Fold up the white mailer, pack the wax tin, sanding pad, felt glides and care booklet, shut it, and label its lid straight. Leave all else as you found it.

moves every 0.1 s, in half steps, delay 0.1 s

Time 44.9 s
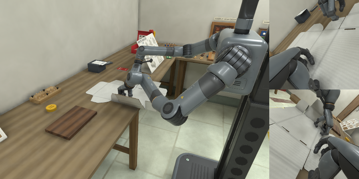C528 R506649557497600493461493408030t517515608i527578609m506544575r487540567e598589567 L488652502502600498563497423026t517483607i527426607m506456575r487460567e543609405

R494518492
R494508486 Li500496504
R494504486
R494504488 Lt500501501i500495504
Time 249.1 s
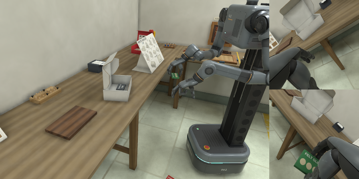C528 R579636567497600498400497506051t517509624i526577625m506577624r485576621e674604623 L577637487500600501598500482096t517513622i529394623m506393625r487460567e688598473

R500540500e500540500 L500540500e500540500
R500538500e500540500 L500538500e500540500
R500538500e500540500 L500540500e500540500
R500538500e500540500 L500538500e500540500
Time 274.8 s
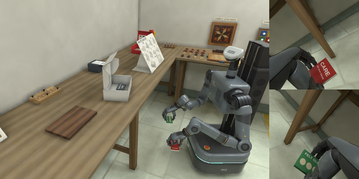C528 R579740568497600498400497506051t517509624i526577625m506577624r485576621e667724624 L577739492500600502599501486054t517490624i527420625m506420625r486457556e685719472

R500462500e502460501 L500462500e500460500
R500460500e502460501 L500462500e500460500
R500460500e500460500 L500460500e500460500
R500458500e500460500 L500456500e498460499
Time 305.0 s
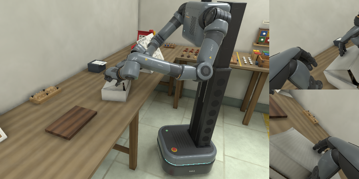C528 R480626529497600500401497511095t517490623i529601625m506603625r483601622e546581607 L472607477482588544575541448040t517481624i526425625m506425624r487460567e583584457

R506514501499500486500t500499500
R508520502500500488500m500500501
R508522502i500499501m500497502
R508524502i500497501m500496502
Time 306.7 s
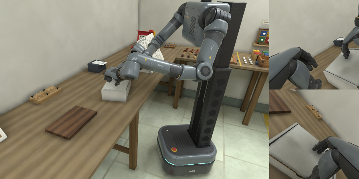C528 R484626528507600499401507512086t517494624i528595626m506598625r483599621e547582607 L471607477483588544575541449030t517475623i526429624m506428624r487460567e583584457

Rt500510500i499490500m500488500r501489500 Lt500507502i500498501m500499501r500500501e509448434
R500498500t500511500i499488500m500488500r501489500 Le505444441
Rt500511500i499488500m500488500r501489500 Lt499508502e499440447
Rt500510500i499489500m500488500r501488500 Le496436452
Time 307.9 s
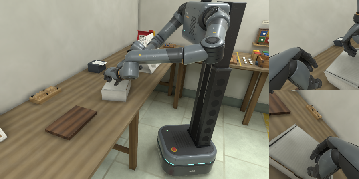C528 R483625528509600499401509512016t517529623i525561624m506563624r486564621e546581607 L471607477483588544576541449030t517477624i526430625m506430624r487460567e579548432

R502490501t499496502i500505502m500502501 L501500503499498502500e486460497
R502452505i500503501e487490507 L501500510498486508500e505470491
R500412509m500502501e479482509 L505504516497476514500
R498394512i500502500e477478505 L506506522496472516500
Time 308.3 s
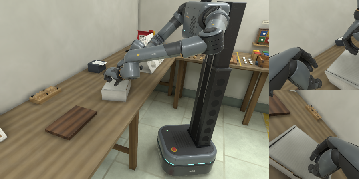C528 R483620529509600499401509512012t517533623i525561625m506562624r486564621e546580607 L471608478478588543577543452030t517477624i526430625m506430624r487460567e577539430

R495392518501500503500t500499500e477476505 L505504521497470519500
R488394523500500504500e474474506 L502504522497470519500
R480396528502500505500e474470506 L504506523497470519500
R477398530502500505500e472468505 L502504522497470519500
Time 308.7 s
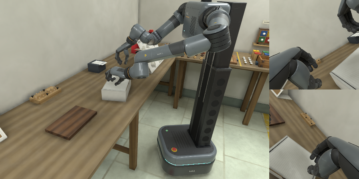C528 R482600532507600499401507512016t517531624i525563625m506563625r486564621e540575609 L472609481461585535580550466030t517477624i526430625m506430624r487460567e580536428

R477398530502500505500e472464505 L505506521496470516500
R477398530502500505500 L505508521496470516500
R477408529502500505500 L502506522495470518500
R489448517 L502508522495468518500
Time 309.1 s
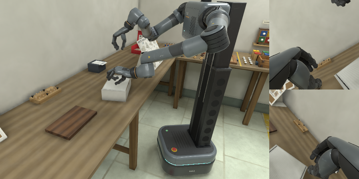C528 R476574539502600500401502512016t517530624i525563625m506563625r486564621e534568610 L472610486442579520578561485030t517477624i526430625m506430624r487460567e579538429

R497484505501500503500 L502508522497468519500
L502508522497470519500
R500500500500500500500 L502506522497470519500e480552528
L502506522496470516500e477552533
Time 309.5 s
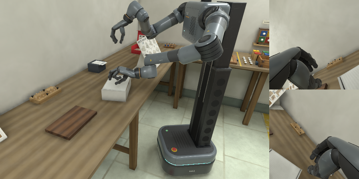C528 R475568542500600500401500512016t517530624i525563625m506563625r486564621e532565610 L472612490431572504572569498030t517477624i526430625m506430624r487460567e576549433

L502508522496470516500e479556539
L502508522497470519500
L502508522496472516500
L502502513497484510500
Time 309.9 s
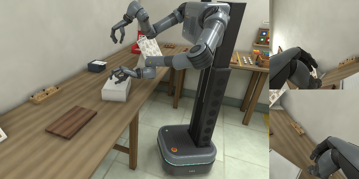C528 R475568542500600500401500512016t517530624i525563625m506563625r486564621e532565610 L471613494422561483559579513030t517477624i526430625m506430624r487460567e572561441

L501500503
R501500498
hold
hold
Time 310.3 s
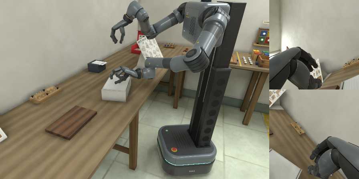C528 R475568542500600500401500512016t517530624i525563625m506563625r486564621e532565610 L471613495421557477555582516030t517477624i526430625m506430624r487460567e571565445

hold
hold
L502498501
hold
hold
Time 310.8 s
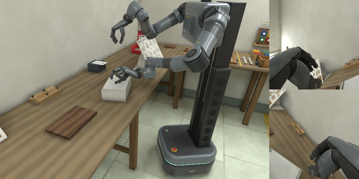C528 R475568541500600500401500512016t517530624i525563625m506563625r486564621e532565610 L472613496421557477555582516030t517477624i526430625m506430624r487460567e571565445

hold
B501500497
B502500488
B504500474
R500500504 B506500460
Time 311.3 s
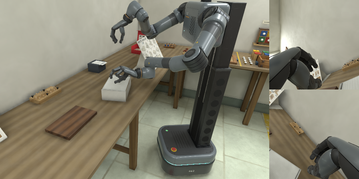C528 R474568544500600500401500514016t517530624i525563625m506563625r486564621e533565611 L470613498421557479555582515030t517477624i526430625m506430624r487460567e569565445

R498500508 L497500505 B509500450
B511499442
L498500504 B512499434
L499500502 B512499429
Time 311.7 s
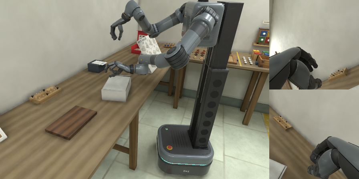C528 R470568568500600500404500529016t517530624i525563625m506563625r486564621e538565623 L459613523418557492557582506030t517477624i526430625m506430624r487460567e551565454

B513499426
B513499424
R502500502 B513499423
B513499426
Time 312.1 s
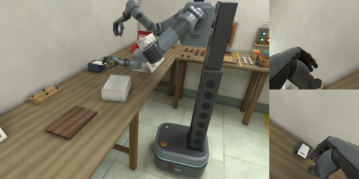C528 R472568602500600500414500550016t517530624i525563625m506563625r486564621e550565639 L451613561419557510557582493030t517477624i526430625m506430624r487460567e525565472

B512499432
B511499439
B509499447
B508499457
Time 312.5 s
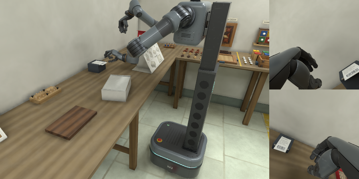C528 R480568631500600500426500567016t517530624i525563625m506563625r486564621e565565652 L450613595422557526554582481030t517477624i526430625m506430624r487460567e504565494

R499498496 B506499469
L499500496 B503500481
B501500492
R501498494 L501498494
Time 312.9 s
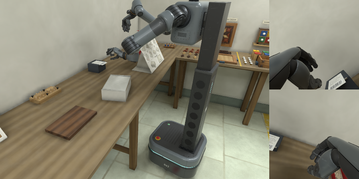C528 R484568643500600500431500573016t517530624i525563625m506563625r486564621e572565657 L452613609425557533553582477030t517477624i526430625m506430624r487460567e496565506

hold
hold
hold
L493532514
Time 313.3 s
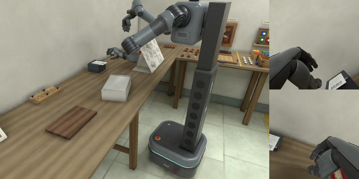C528 R484568642500600500431500573016t517530624i525563625m506563625r486564621e572565657 L452613609425557533553582477030t517477624i526430625m506430624r487460567e496565506

L487564525
L483572528
L476562525
L470548522
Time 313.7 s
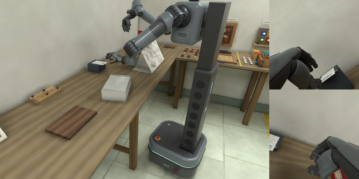C528 R484568642500600500432500573016t517530624i525563625m506563625r486564621e572565657 L449625613425557533552582477030t517477624i526430625m506430624r487460567e498571513

L467534519
L469522516e500502533
L472512514
L474504511
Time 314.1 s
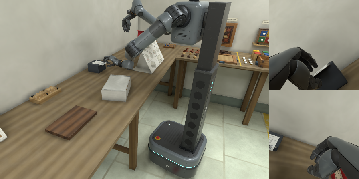C528 R485568642500600500432500573016t517530624i525563625m506563625r486564621e573565657 L443632617425557533553582477030t517477624i526430625m506430624r487460567e500574521

L477502509
L487498505
hold
hold
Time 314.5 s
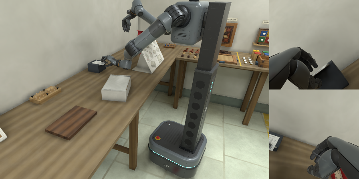C528 R484568642500600500432500573016t517530624i525563625m506563625r486564621e573565657 L438633619425557533553582477030t517477624i526430625m506430624r487460567e500574525

hold
Lt500496500i500503500m500502500
Lt500494500i500505500m500504500
Lt500494500m500504500
Lt500495500i500505500m500504500
Lt500495500i500505500m500504500
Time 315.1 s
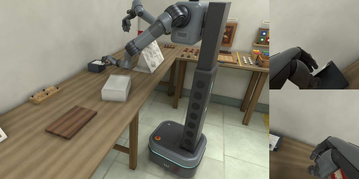C528 R484568642500600500432500573016t517530624i525563625m506563625r486564621e573565657 L438633619425557533553582477022t517472624i525434625m506433624r487460567e500574525

Lt500495500i500505500m500504500
Lt500495500i499505500m500505500
Lt500495500i499505500m500505500
Lt500495500i499505500m500505500
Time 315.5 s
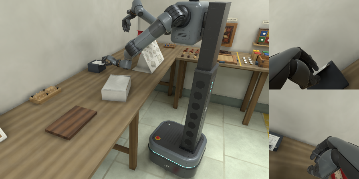C528 R484568642500600500432500573016t517530624i525563625m506563625r486564621e573565657 L438633619425557533553582477011t517466624i525440625m506438624r487460567e500574525

Lt500495500i499506500m500505500
Lt500495500i499506500m500505500
Lt500495499i500501499m500505500
Lt501494498i500504498m500501499
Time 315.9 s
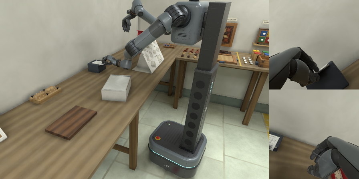C528 R485568642500600500432500573016t517530624i525563625m506563625r486564621e573565657 L438633619425557533553582477003t516463624i524444626m506443625r487460567e500574524

Lt501488495i499507497m500504497r500500498
Lt502483494i499510497m500507496r500500497
Lt502484494i499510496m500508496
Lr500500497
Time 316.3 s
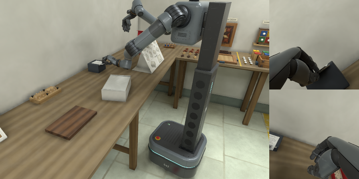C528 R485567642500600500432500573016t517530624i525563625m506563625r486564621e573565657 L438632619425557533552582477000t516460623i524444625m506444625r487460565e500574524

Lt502487495i499511496r500500497
hold
Lr500500497
hold
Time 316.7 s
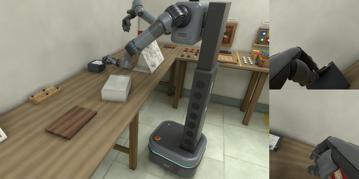C528 R485567642500600500432500573016t517530624i525563625m506563625r486564621e573565657 L438632619425557533552582477000t516459623i524445625m506444624r487460562e500574524

hold
Lm500508496r500499497
hold
hold
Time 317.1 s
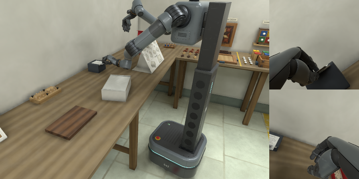C528 R485567642500600500432500573016t517530624i525563625m506563625r486564621e573565657 L438632619425557533552582477000t516459623i524445625m506444624r487459558e500574524

hold
L500496500r500499499
L502486500
L507474496
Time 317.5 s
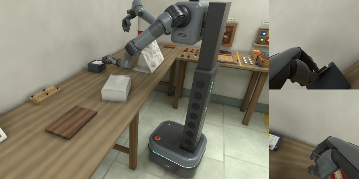C528 R485568642500600500432500573016t517530624i525563625m506563625r486564621e573565657 L438631619425557533552582477000t517459623i524445625m506445624r487458557e500573524

L513460493
L519440492
L519426492e477464466
L522420489
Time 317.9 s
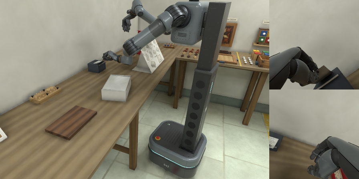C528 R485567642500600500431500573016t517530624i525563625m506563625r486564621e572565657 L441621618425557533553582477000t516458623i524446625m506446623r486458556e497570519

L530420486
L543418481
L551422478
L533452483
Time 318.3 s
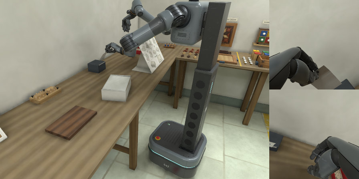C528 R484568642500600500432500573016t517530624i525563625m506563625r486564621e573565657 L449603615425557533553582477000t516458623i524446625m506446623r486458556e493562510

L511486494
hold
hold
hold
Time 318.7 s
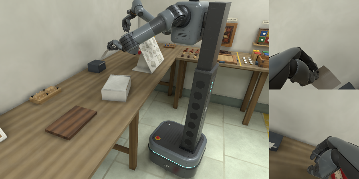C528 R484568642500600500432500573016t517530624i525563625m506563625r486564621e572565657 L452599613425557533552582477000t516458623i524446625m506446623r486458556e493560506

hold
B499500503
B497500512
B495500525
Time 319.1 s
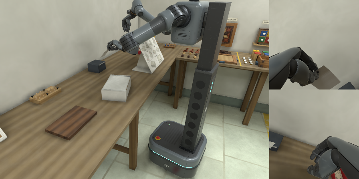C528 R484568641500600500431500573016t517530624i525563625m506563625r486564621e572565657 L452599612425557533553582477000t516458623i524446625m506446623r486458556e493560506

R499498496 L499498496 B493500538
R499498492 B490500549
B487499559
L502498496 B486499567
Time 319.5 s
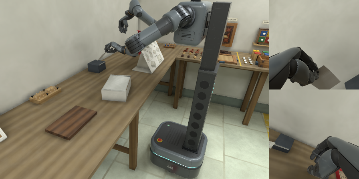C528 R479568628500600500424500565016t517530624i525563625m506563625r486564621e565565652 L449599596422557525555582482000t516458623i524446625m506446623r486458556e502560493

B485499572
B484499574
R500500500 L500500500 B483499576
B484499576
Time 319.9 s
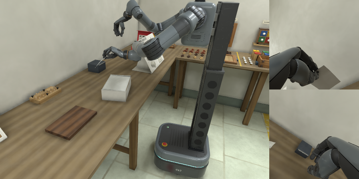C528 R473568596500600500412500548016t517530624i525563625m506563625r486564621e552565638 L451599558418557508557582494000t516458623i524446625m506446623r486458556e524560470

B485499573
B486499567
Lt502489496m500505497r500499500 B487499560
L501500504 B489499551
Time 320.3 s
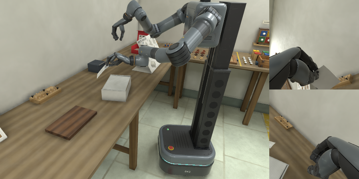C528 R474568559500600500403500525016t517530624i525563625m506563625r486564621e541565621 L462599517419557488557582509000t516458623i524446625m506446623r486458556e551560451

B491499540
R500500504 B493500528
L498500504 B496500516
R499500506 L497500505
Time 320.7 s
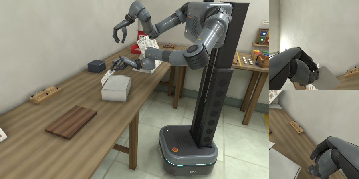C528 R478567543500600500401500514016t517530624i525563625m506563625r486564621e537565611 L471599500421557479555582515000t516458623i524446625m506446623r486457556e569560443

hold
R496502503
hold
hold
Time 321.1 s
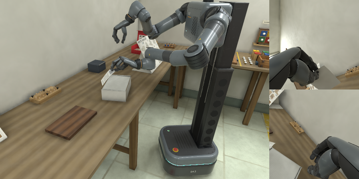C528 R478568543500600500401500514016t517530624i525563625m506563625r486564621e537565610 L470599500421557479555582515000t516458623i524446625m506446623r486457556e570560443

R486540513499500493500
R472582528498500487500
R464600535497498485500
R464598535497498485500
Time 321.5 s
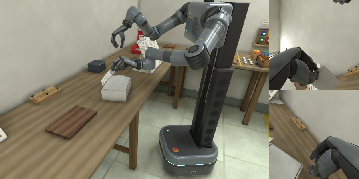C528 R474579546506600499401507513016t517530624i525563625m506563625r486564621e539568612 L471599500421557479555582515000t516458623i524446625m506446623r486457556e570560443

R465596532498500486500
R468594531498500486500 L503500506500502500500
R468594531497498485500e507506508 L513508540499514502500
R469590529498498486500e502502505 L523514577500526504500
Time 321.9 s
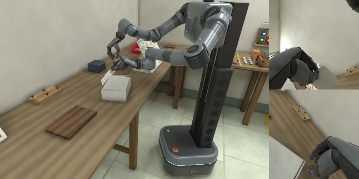C528 R468598553517599498402517513016t517530624i525563625m506563625r486564621e542572615 L471599500421557479555582515000t516458623i524446625m506446623r486457556e570560443

R481556519499500493500 L526518597500532504500
R494518508 L527518600500532504500i499510496m500505498
L529516596500532504500
R503496499500500500500 L529516587500530504500e487514525
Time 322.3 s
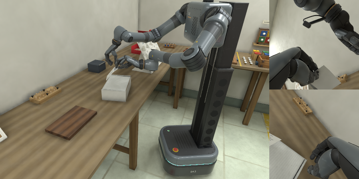C528 R463610557524597497404524512016t517530624i525563625m506563625r486564621e542572616 L476603523416554499554584501000t516458623i524446625m506446623r486457556e568564447

L517510554500518504500
hold
L499502502500502500500
hold
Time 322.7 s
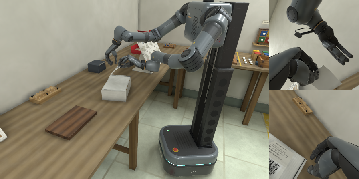C528 R464610557524597497404524512016t517530624i525563625m506563625r486564621e542572616 L479605533415552508552585495000t516458623i524447625m506446624r486457556e567567450

hold
hold
R488506467 L499512497501500498500
R476514433 L498524495
